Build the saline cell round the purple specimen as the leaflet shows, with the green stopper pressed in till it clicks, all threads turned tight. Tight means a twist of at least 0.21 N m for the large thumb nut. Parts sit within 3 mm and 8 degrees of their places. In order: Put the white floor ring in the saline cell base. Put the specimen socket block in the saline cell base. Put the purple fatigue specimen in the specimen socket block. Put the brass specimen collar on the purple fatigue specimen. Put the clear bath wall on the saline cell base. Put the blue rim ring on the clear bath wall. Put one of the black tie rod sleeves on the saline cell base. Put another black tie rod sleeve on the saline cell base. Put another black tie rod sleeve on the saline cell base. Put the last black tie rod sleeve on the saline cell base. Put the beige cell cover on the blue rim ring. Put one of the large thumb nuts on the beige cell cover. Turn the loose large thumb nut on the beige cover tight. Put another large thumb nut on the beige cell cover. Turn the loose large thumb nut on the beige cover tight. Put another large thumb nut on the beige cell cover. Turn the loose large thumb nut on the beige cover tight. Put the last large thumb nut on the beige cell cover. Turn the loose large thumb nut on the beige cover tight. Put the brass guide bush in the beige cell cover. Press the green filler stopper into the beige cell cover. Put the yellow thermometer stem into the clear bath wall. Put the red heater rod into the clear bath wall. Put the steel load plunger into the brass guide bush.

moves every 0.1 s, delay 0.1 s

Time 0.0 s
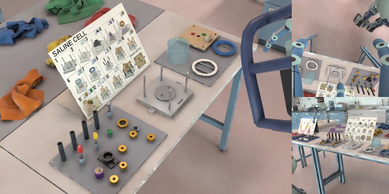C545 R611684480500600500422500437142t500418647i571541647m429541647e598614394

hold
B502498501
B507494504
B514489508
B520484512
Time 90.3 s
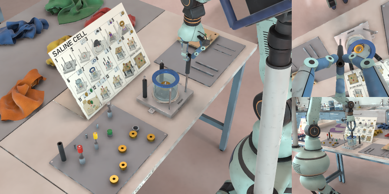C545 R538727533500600499400500502011t500486646i511507646m487507646e577617471

R499509500
R499518500
R500526500
R500530500
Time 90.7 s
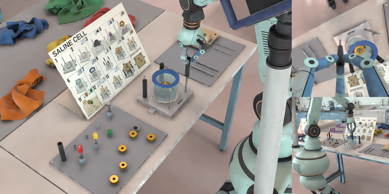C545 R538734533500600499400500502011t500486646i511507646m487507646e575618474

R500532499
R500532499
R500528500
R500524500
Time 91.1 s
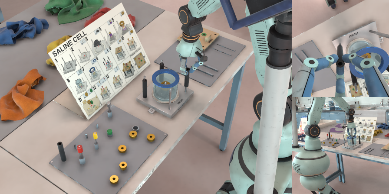C545 R538747533500600499400500502011t500486646i511507646m487507646e570622481

R500517499
R500511499
R500505500
hold
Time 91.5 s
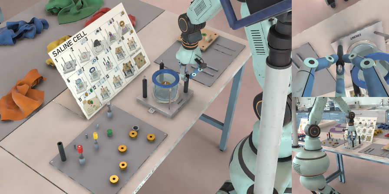C545 R538753533500600499400500502011t500486646i511507646m487507646e568624484

hold
Rt500509495i488494493m512493493
R500499500t500503499i496498498m504498498
R500498500t500499500i501501500m499500500
R500497500t500497500i503502500m498501500
R500490500t500495500i504502500m496502500
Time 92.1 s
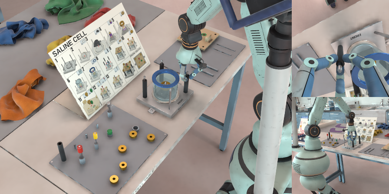C545 R538752533500600499400500502015t500485646i513507647m486508647e568623483

R500481500t500490500i509505500m493505500
R500472499t500493500i507504500m494504500
R498467497
R489467492
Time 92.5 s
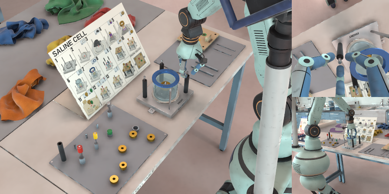C545 R538741533500600500400500502031t500476646i520512647m479512647e572620477

R479471486
R469478478
R462484472
R458489470
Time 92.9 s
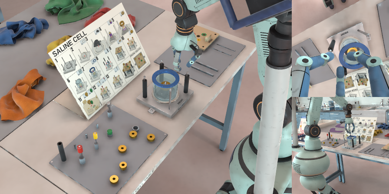C545 R527731525500600500400500502032t500476646i521512647m479512647e573617470

R458494469
R457497468
R456498468
R456500468
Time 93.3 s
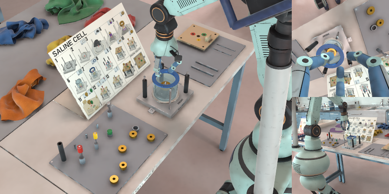C545 R509728512501600500400501502032t500476646i521512647m479512647e567619468

R456502468
R456503469
R457503469
R457504469500500501500
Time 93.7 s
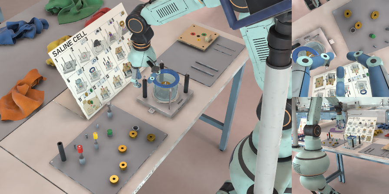C545 R489729498501600500400501502032t500476646i521512647m479512647e557623468

R456505469
R456505468
R456505468
R456506468
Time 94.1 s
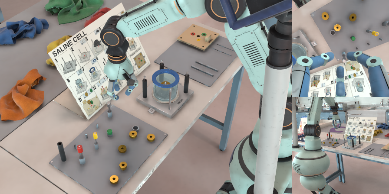C545 R470731484501600500400501502032t500476646i521512647m479512647e544630465

R456507469
R457507469
R458508469
R457510469
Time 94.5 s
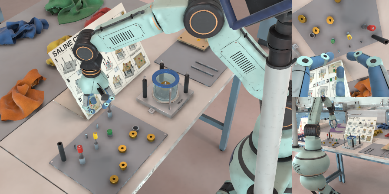C545 R451734471501600500400501502032t500476646i521512647m479512647e530641460

R457511470
R459513471
R462516472
R469519477
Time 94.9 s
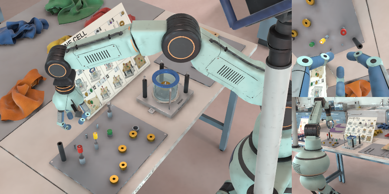C545 R433739458501600500400501502032t500476646i521512647m479512647e516659454

R477520484
R487520491
R495517497
R499510500
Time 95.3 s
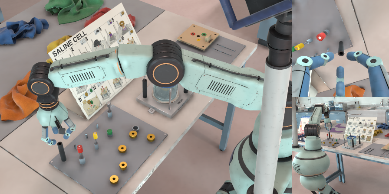C545 R425747452501600500400501502032t500476646i521512647m479512647e510670451

R500504501500500501500
hold
R500499500
R500501500
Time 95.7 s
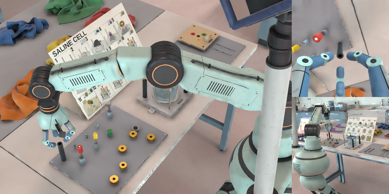C545 R425749452500600500400500502032t500476646i521512647m479512647e510670451

R501508499
R501515499
R500517499
R500514500
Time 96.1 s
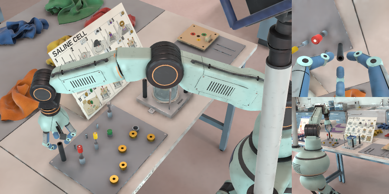C545 R425753452500600500400500502032t500476646i521512647m479512647e510671451

R500508500
hold
hold
hold
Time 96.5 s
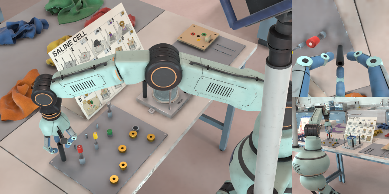C545 R425756451500600500400500502032t500476646i521512647m479512647e510672451

Rt500504501i496497500m504498500
hold
Rt500504500i496498500m505498500
Rt500506500i495498500m505497500
Rt500506500i495498500m504497500
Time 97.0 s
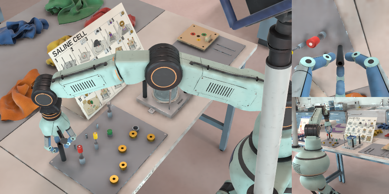C545 R425756451500600500400500502020t500482647i516509647m484509647e510672451

Rt500505500i495497500m504497500
Rt500506500i495497500m505497500
Rt500501500i495497500m501500500
Rt500504498i496497497m505497497
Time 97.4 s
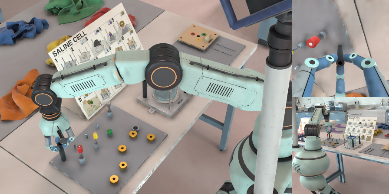C545 R425756452500600500400500502014t500486648i513507648m486508648e510672451

Rt500508495i490494493m511493493
Rt500512493i486492490m516491490
Rt500509495i489494493m512493493
R500495500i490495495
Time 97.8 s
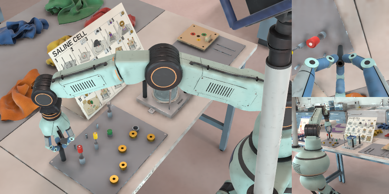C545 R425756451500600500400500502011t500487646i511506646m487508646e510672451

R500486500
R502475501
R504466503
R513464507500499500500t500509496i488495494m512492493
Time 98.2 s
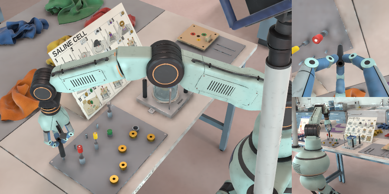C545 R426746452500600500400500502012t500487646i512506646m487508646e512667451

R524464514500497500500
R534467521500496500500t500510495i487494493m514492492
R540472525500495499500t500511495i486493492m515491491
R543477526500493499500t500512494i485492491m517490490
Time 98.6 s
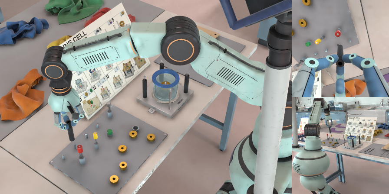C545 R439732460499600500400499496012t500487646i511507646m487507646e524647456

R544480527500492499500
R545483528500491499500
R546485528500490499500i485493491
R546487528501490499500
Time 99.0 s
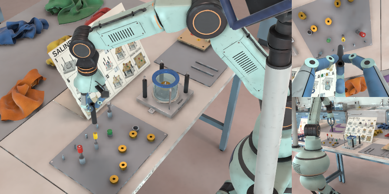C545 R459725472499600500401499483011t500487646i511506646m487507646e541631461

R546489528501490499500
R547490529500489499500
R546491529500489498500
R546491529500489498500
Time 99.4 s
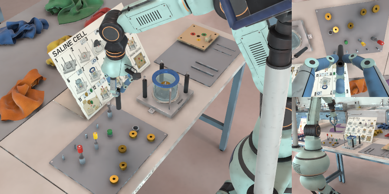C545 R479720484499600500405499468011t500487646i511506646m487507646e557622463

R547492529500490499500
R546493529501490499500
R546495529501491499500
R545497529500492499500
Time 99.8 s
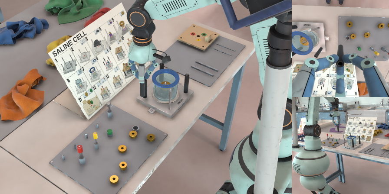C545 R499717496499600500411499454011t500487646i511506646m487507646e572616463

R545499529500492499500
R541504526501493499500
R533509521501496499500
R522513515501498499500
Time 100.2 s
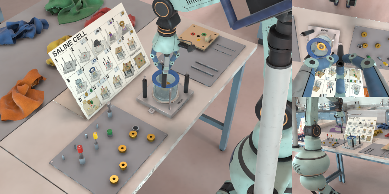C545 R517718507499600500416499446011t500487646i511506646m487507646e580614461

R512516508
R504513503500499499500
R501506501
hold
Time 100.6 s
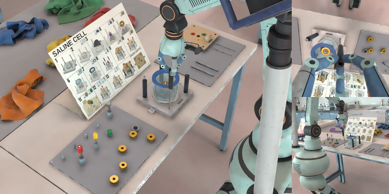C545 R520723509500600500417500445011t500487646i511506646m487507646e579614462

hold
hold
R499501500501500500500
R499504500
R499505500501500500500
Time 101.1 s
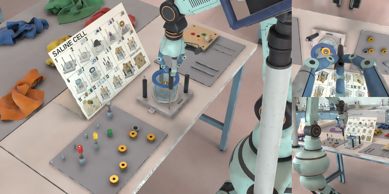C545 R520724509500600501417500445011t500487646i511506646m487507646e578615462

R499505501i485494492
R500505501
R500506500
R500505500
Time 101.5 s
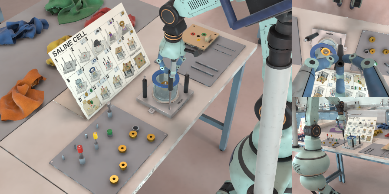C545 R520727509500600501417501445011t500487646i511507646m487507646e577615463

hold
hold
hold
R500508500
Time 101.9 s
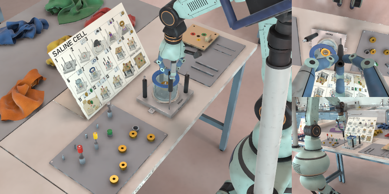C545 R520727509500600501417501445011t500487646i511507646m487507646e577615463

R500517500
R500525500
R500530500
R500533499
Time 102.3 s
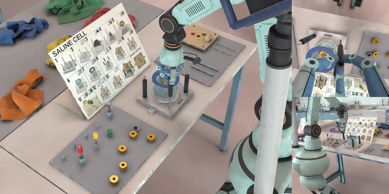C545 R520737509500600501417501445011t500487646i511507646m487507646e572617467

R500532500
R500528500
R499523500
R499517500
